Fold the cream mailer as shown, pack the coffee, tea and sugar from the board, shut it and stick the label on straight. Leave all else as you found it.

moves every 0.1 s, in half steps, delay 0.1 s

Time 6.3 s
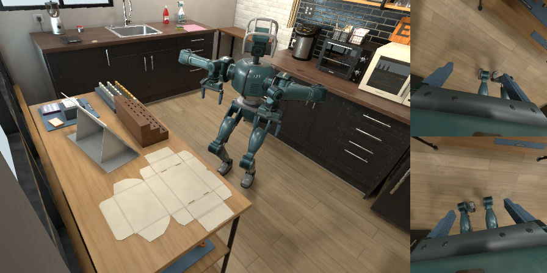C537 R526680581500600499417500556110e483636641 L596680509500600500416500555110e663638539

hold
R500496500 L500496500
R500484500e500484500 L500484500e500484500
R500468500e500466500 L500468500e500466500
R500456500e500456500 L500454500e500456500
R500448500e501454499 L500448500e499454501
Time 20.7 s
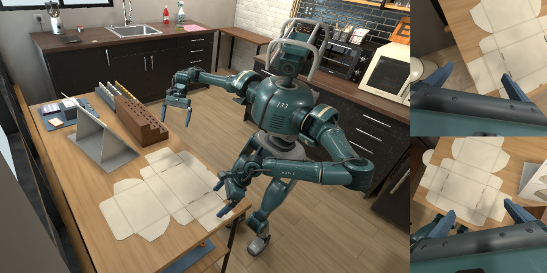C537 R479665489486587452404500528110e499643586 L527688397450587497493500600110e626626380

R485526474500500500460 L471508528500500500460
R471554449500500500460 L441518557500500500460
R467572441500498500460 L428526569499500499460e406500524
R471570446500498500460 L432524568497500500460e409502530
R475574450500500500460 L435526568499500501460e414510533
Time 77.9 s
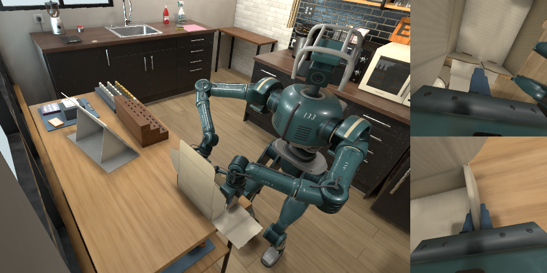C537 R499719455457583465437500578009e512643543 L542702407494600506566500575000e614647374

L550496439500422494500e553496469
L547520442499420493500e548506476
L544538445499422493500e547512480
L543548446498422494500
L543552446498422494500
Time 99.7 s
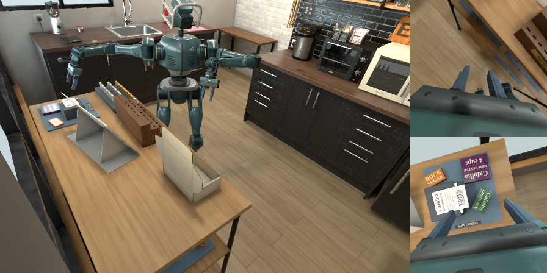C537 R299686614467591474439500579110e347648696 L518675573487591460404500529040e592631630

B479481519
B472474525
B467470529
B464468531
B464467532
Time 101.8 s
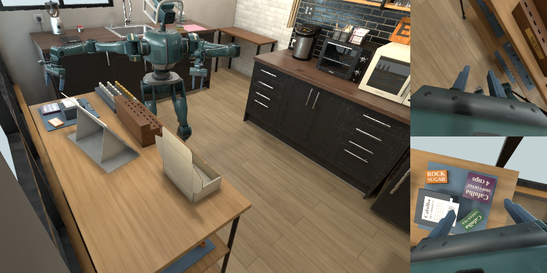C537 R276688605483593467408498539110e312646693 L504675609495591458401500511040e565631679

R470514487511436501500
R470518484511436501500
R471526483513436499500
R477540483511440501500
R481552482510444499500
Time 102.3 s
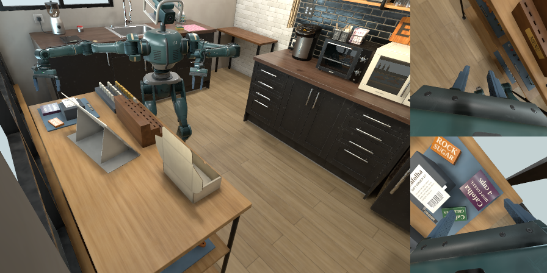C537 R268692601503596473402497478110e309644677 L504675609495591458401500511040e565631679

R487564482508452501500
R494564484506464500500
R496538493504480502500
R497510497501494501500
hold
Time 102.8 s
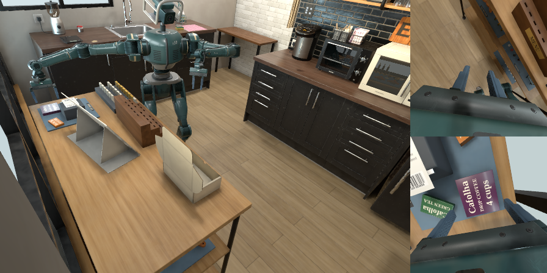C537 R265706596512598483418500443110e311643659 L504675609495591458401500511040e565631679

hold
R503522492500500500500
R507542486500498500500
R508544485
R505542488
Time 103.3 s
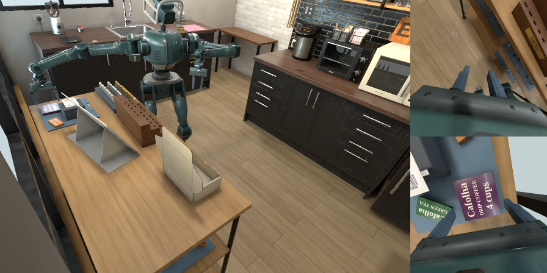C537 R266711595512598483418500442110e311643656 L504675609495591458401500511040e565631679

R502536493500500500500
R500530497
R500518500
R500506500
hold
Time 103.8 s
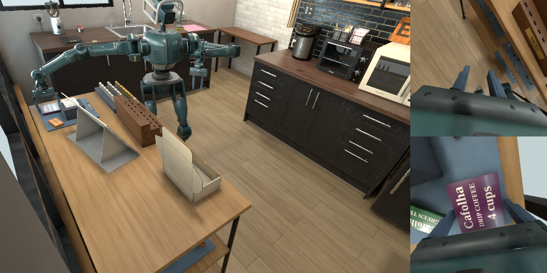C537 R267719593512598483419500442110e313642650 L504675609495591458401500511040e565631679

R500500500500500500485
R500500500
hold
hold
R500496500
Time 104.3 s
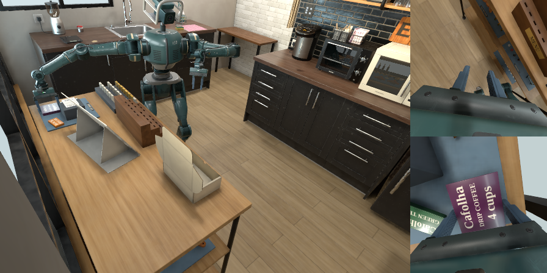C537 R267720593512598483419500442099e313642650 L504675609495591458401500511040e565631679

R500472500e492494512
R497444500500500500495
R494424502
R497416505
R517414507500506500500
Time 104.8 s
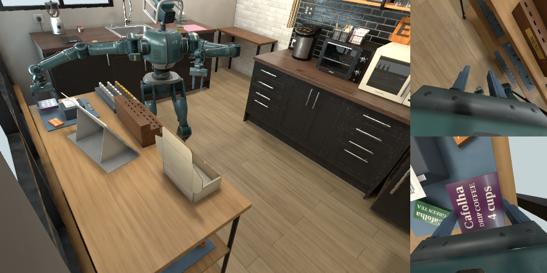C537 R266709593512598483419500442098e312641655 L504675609495591458401500511040e565630679

R538412507500514500500
R558416508500520500500
R576424507500522500500
R589436501500526500500
R597446495500528497500
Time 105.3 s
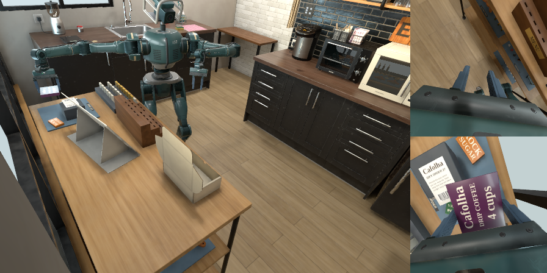C537 R277686595509598481411499454098e309642670 L504675609495591458401500511040e565630679

R603460486500530497500
R605472479500532497500
R605480474500532497500
R608486471500532497500
R608488468500532497500
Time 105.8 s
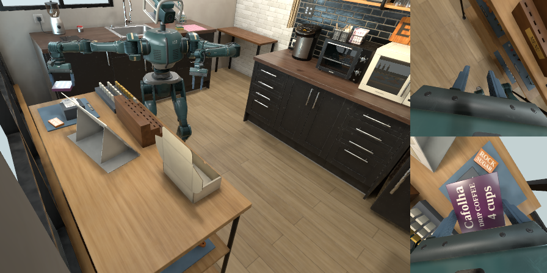C537 R304676591503598479402499481098e309641675 L504675609495591458401500511040e565630679

R607488470500532497500
R607490470501530499500
R605490468500530500500
R605492468499530499500e511494428
R603494468500530497500
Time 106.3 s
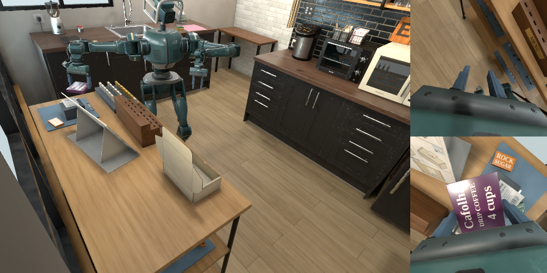C537 R333672582497598479401499512098e310638662 L504675609495591458401500511040e565630679

R604496467500528497500
R604500467500526500500
R601502466500526500500
R603502465499526499500
R603502465499524499500e555480417
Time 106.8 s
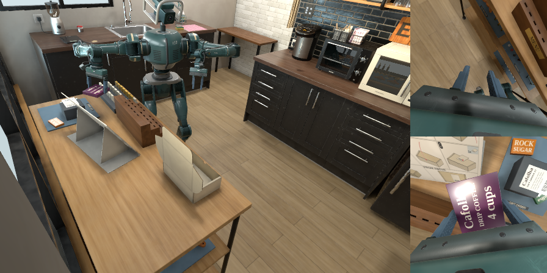C537 R361671573492598481407499537098e318635639 L504675609495591458401500511040e565631679

R603504465499524499500
R603502465499524499500
R601504466500524500500
R601502466500524500500
R601504466499524499500
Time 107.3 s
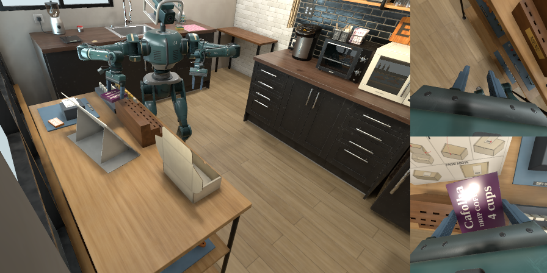C537 R389672564487598483418499558098e336631616 L504675609496591458401500511040e565631679

R603504465499524499500
R603502465500524500500
R603502465500522500500
R597504468499522499500e603490468
R559502480499514499500
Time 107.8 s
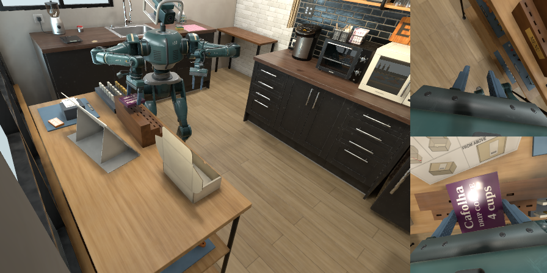C537 R418673554484598487434499575098e363630601 L504675609496591458401500511040e565631679

hold
hold
R497500500
B501501500
B504502500
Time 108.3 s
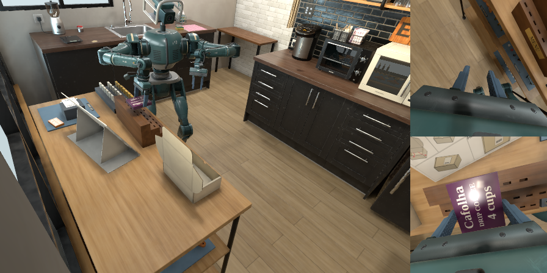C537 R425673552484598487439500579098e371628599 L504675609495591458401500511040e565631679

B511504500
B519508500
B527511500
B535514501
B541517501
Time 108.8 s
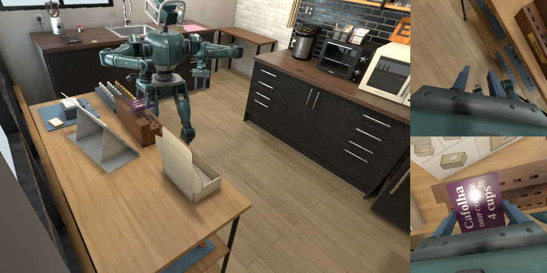C537 R430673546484598487438500579098e377629593 L509675603495591458401500511040e570631673

B546519501
B551521501
B556523501
B560524501
B563526501
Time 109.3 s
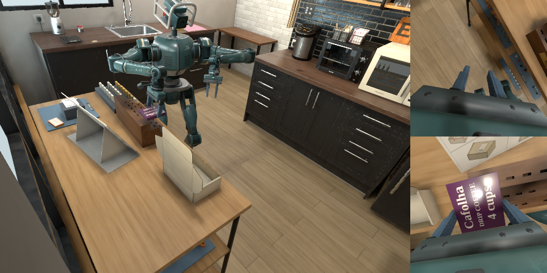C537 R450673524484598487438500579098e396629571 L529675582496591458401500510040e589631652

B564527501
B564526501
B564526501
B562525501
B560525501
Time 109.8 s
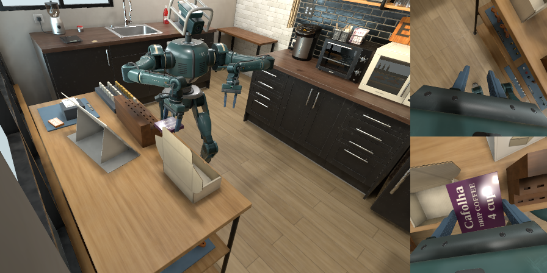C537 R476673495484598487438500578098e422628542 L554675553496591458400500510040e615631624

B556523501
B552521500
B547519500
B541517501
B536515501
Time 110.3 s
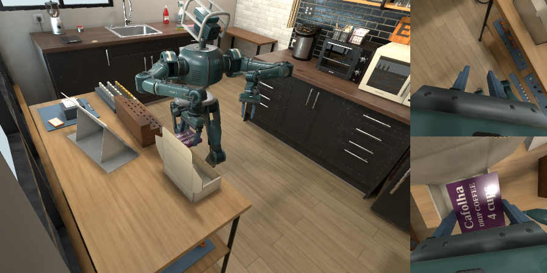C537 R498673471484598487438500578098e443629518 L576675529496591458400500510040e636631599

B528512500
B520508500
B512505500
B505502500
hold
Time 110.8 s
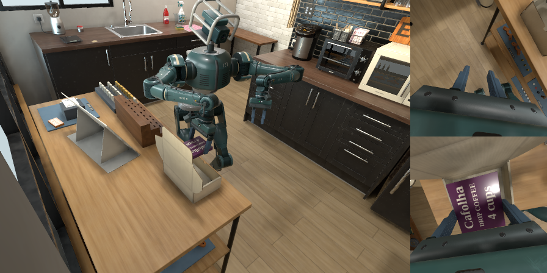C537 R508673460484598487438500578098e454629506 L586675518496591458400500510040e647631588

hold
hold
hold
R493540495
R486580493
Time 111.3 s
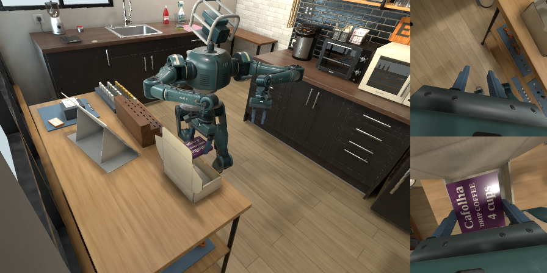C537 R508673460484598487438500578098e454629506 L586675518496591458400500510040e647631588

R482594492500498500500
R482592492
R485590492e491534502
R489586494
R490580495
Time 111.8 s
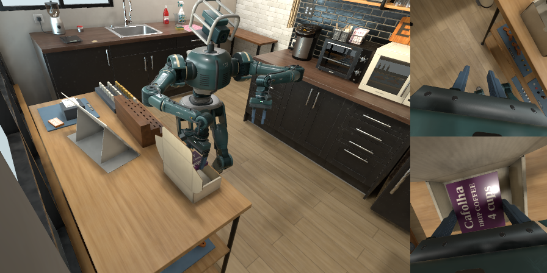C537 R504697457484598487437500578098e451639506 L586675518496591458400500510040e647631588

R495574497
R496570498
R496560498
R497542500
R499524499
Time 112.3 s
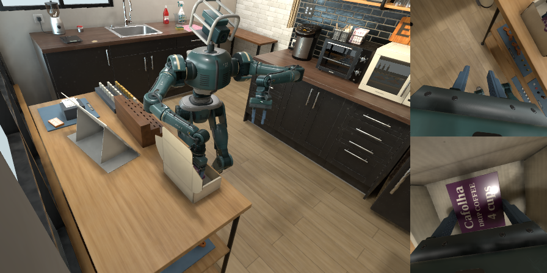C537 R502717456484598487437500578098e452649507 L587675518496591458400500510040e647631588

R500510500
R500504500500500500512
hold
hold
hold
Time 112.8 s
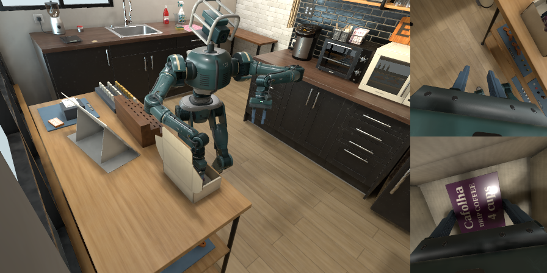C537 R502721456484598487437500577108e452650507 L586675518496591458400500510040e647631588

R501494501
R501472501e497480497
R504446502
R508422506
R512404511
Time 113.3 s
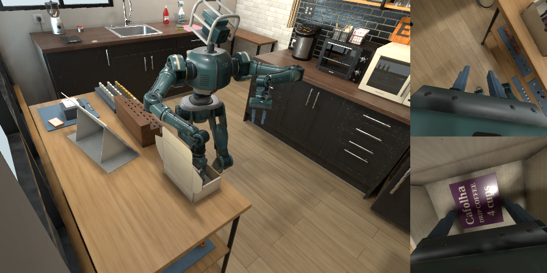C537 R503715456484598487437500577110e452647507 L586675518496591458400500510040e647631588

R507396517500498500500
R497404527499496501500e479454503
R473422542499494501500e455460513
R453438558499490501500e431468524
R438454568499488501500
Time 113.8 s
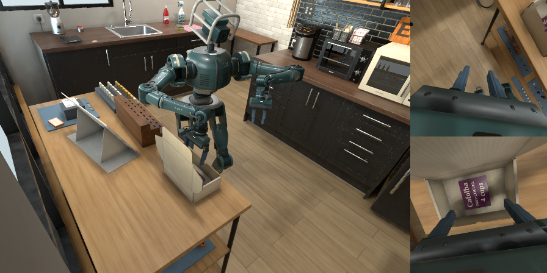C537 R502689463484598485434501576110e445635508 L587675518496591458400500510040e647631588

R430460572500488503500
R428468569500488503500
R424472565499488501500
R417476560499486501500
R412480554498484504500
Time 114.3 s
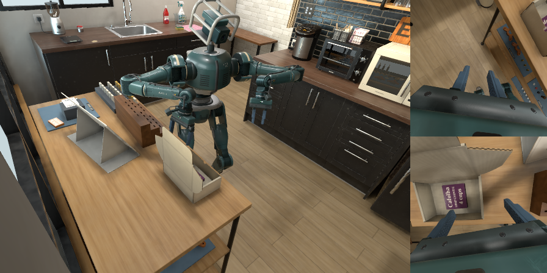C537 R483679482485597481426501567110e422632520 L587675518496591458400500510040e647631588

R408486547498484504500
R403488541498484504500
R400492535497484503500
R399498528497482503500
R398500524498482504500
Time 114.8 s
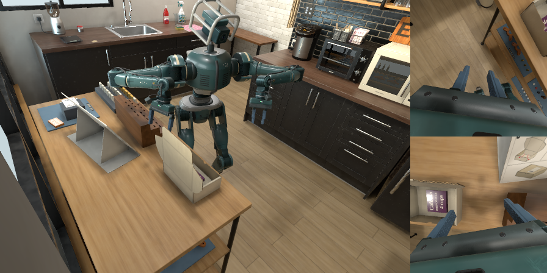C537 R458675494486596476417502555110e401635544 L586675518496591458400500510040e647631588

R396498525498484504500
R396498525497484503500
R398500524497482503500e484526608
R396500525497482503500
R398500524497482503500
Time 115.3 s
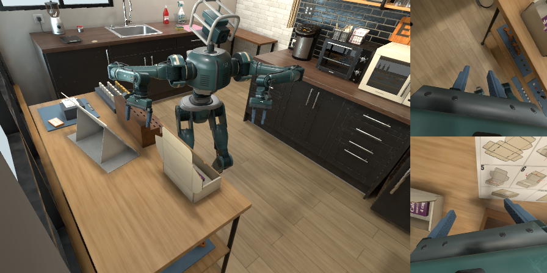C537 R430675501488595471408501540110e391640575 L587675518496591458400500510040e647631588

R398500524498484504500
R405498523498484504500e507518568
R441498515
R480500504499496501500
hold
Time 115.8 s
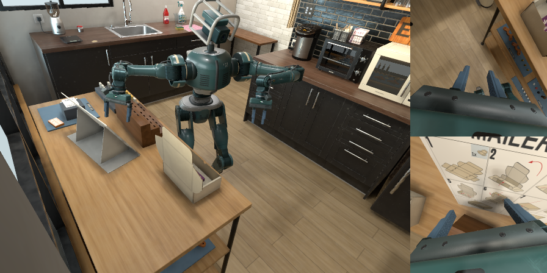C537 R405675507491594467404501527110e392645594 L586675518496591458400500510040e647631588

hold
B499500500
B496498500
B491496500
B484494500
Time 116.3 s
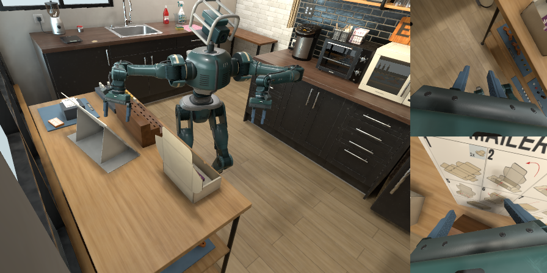C537 R405675508491594467404500526110e392645595 L586675518496591458400500510040e646631589

B476492499
B470489499
B464486499
B459484499
B454482499
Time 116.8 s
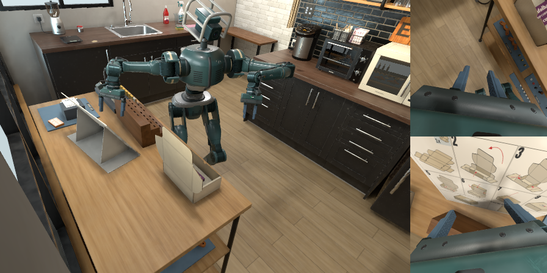C537 R393675521491594467404500527110e382645607 L575675531496591458400500510040e637631600

B449481499
R499500501 B445480499
B442478499
B438476499
B435475499
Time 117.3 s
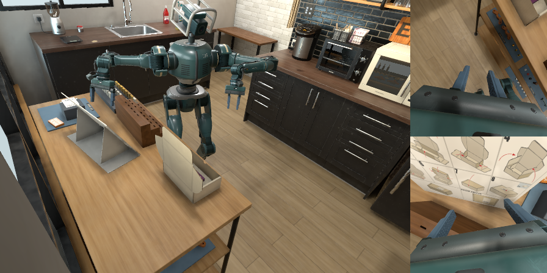C537 R373675546491594467404500527110e363645631 L554675555495591458401500510040e617631622

B434475498
B434475498
B434475499
B434476499
B435476499
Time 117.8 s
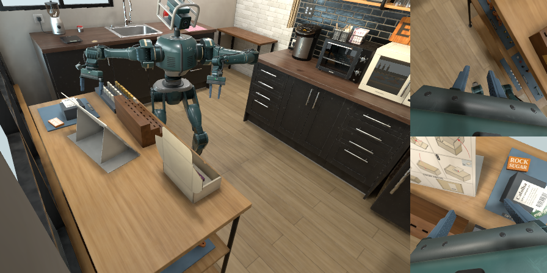C537 R347675576491594467404500527110e338645661 L528675585495591458401500511040e592631652

B438477499
B441477499
B444479498
B447480498
B453482499
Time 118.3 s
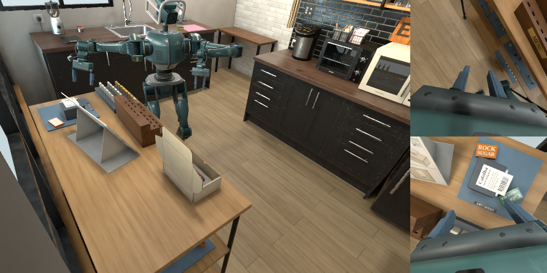C537 R324675604491594467404500528110e314645690 L505675612495591458401500511040e569631679

B457484500
B462486499
B468488499
B475490499
B482493500
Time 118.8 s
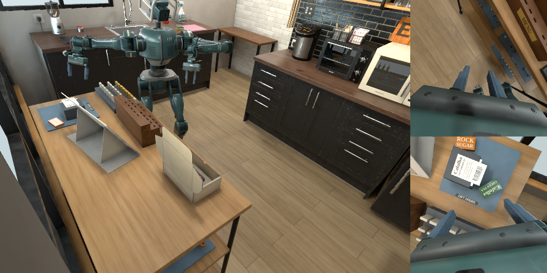C537 R309675622490594467404500528110e299645709 L491675630495591458401500512040e553631697

B488495500
B494498500
hold
hold
hold
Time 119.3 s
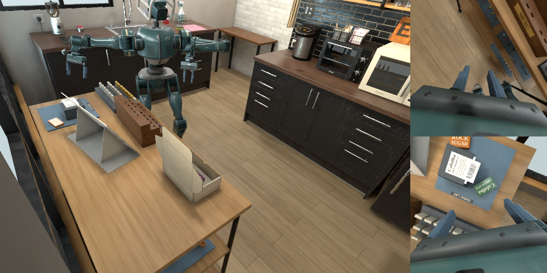C537 R306675626490594467404500528110e295645714 L488675633495591458401500512040e549631702

hold
R484538491500490500500
R466576480497478500500
R458592476497474500500e503512513
R460590476496474501500e503516503
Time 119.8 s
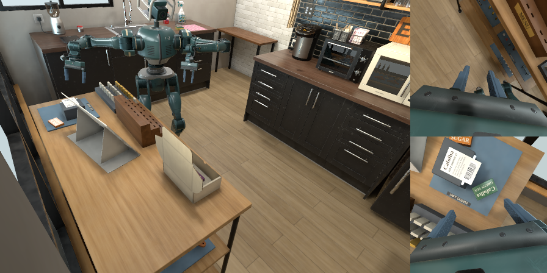C537 R302685623494594465402500518110e296645716 L488675633495591458401500512040e550631702

R463588477496476501500
R466584477497478500500
R477578477499484501500
R489570478499492501500e497510476
R495558483
